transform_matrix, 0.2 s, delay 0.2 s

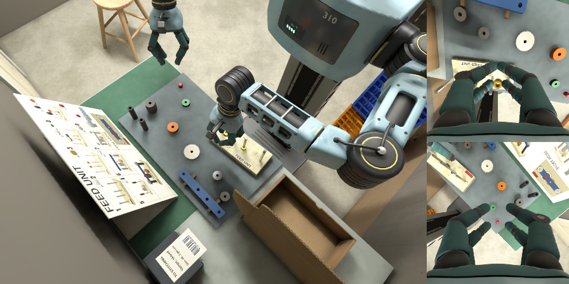R 400 -238 246, 25 28 -93, 74 -67 0, 25, tips 19 -20 131, 19 21 131, -19 21 131, -19 -21 131. L 423 3 130, 14 3 -99, 21 -98 0, 0, tips 19 6 131, 19 -7 130, -19 -15 131, -19 15 131. Base. Camera 673 217 847, -28 -28 -92, -73 69 1
right matrix: 0.623 0.740 0.253 0.400 0.685 -0.672 0.281 -0.238 0.378 -0.002 -0.926 0.246; gripper: 0.025; thumb: 0.019 -0.020 0.131; index: 0.019 0.021 0.131; middle: -0.019 0.021 0.131; ring: -0.019 -0.021 0.131
left matrix: 0.969 0.207 0.137 0.423 0.205 -0.978 0.028 0.003 0.140 0.001 -0.990 0.130; gripper: 0.000; thumb: 0.019 0.006 0.131; index: 0.019 -0.007 0.130; middle: -0.019 -0.015 0.131; ring: -0.019 0.015 0.131
base: 0.000 0.000 0.000

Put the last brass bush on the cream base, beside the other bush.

right matrix: 0.623 0.740 0.253 0.400 0.685 -0.672 0.280 -0.238 0.377 -0.001 -0.926 0.246; index: 0.019 0.022 0.131
left matrix: 0.869 -0.478 0.124 0.401 -0.473 -0.878 -0.068 0.002 0.142 0.000 -0.990 0.146; thumb: 0.019 0.004 0.130; index: 0.019 -0.004 0.129; middle: -0.019 -0.009 0.129; ring: -0.019 0.009 0.129
